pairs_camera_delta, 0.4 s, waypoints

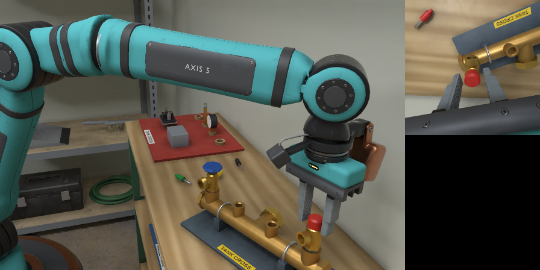R 187 140 575, 0 92 39, -55 -32 77, 37. Camera 494, 0 -92 -39

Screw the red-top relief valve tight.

position x=+0 y=+1 z=+0 rotation rx=-0.1 ry=-37.1 rz=-15.4
